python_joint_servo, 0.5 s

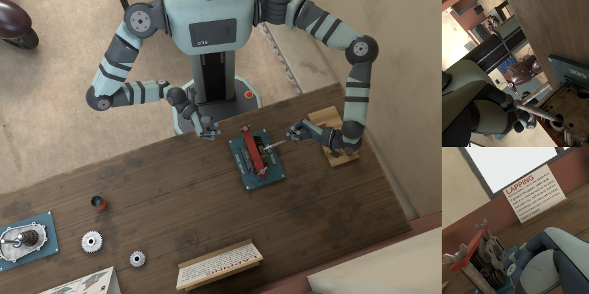R joints 50 44 57 131 -68 25 -70, 379 -15 100, 28 94 -17, 96 -29 -2, 0, tips 17 37 67, 15 40 104, 5 37 62, -8 34 55. L joints 101 47 52 74 53 -88 106, 449 202 144, 19 -94 -30, 98 16 9, 0, tips 12 -49 99, 19 -38 103, 4 -31 99, -9 -36 47. Torso joints 771. Base. Camera 834 -45 1335, -31 2 -95, 13 99 -2
right.servo_j([0.868, 0.777, 0.993, 2.285, -1.181, 0.436, -1.222])
right.gripper.move(0.000)
right.move_thumb(0.017, 0.037, 0.067)
right.move_index(0.015, 0.040, 0.104)
right.move_middle(0.005, 0.037, 0.062)
right.move_ring(-0.008, 0.034, 0.055)
left.servo_j([1.764, 0.828, 0.906, 1.295, 0.920, -1.536, 1.853])
left.gripper.move(0.000)
left.move_thumb(0.012, -0.049, 0.099)
left.move_index(0.019, -0.038, 0.103)
left.move_middle(0.004, -0.031, 0.099)
left.move_ring(-0.009, -0.036, 0.047)
torso.move(0.771)
base.move(0.000, 0.000, 0.000)

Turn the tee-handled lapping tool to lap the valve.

right.servo_j([0.863, 0.774, 0.994, 2.289, -1.186, 0.435, -1.232])
right.move_thumb(0.018, 0.037, 0.068)
left.servo_j([1.916, 0.940, 0.871, 1.534, 0.870, -1.230, 1.666])
left.move_thumb(0.018, -0.073, 0.081)
left.move_index(0.013, -0.021, 0.093)
left.move_middle(0.003, -0.022, 0.092)
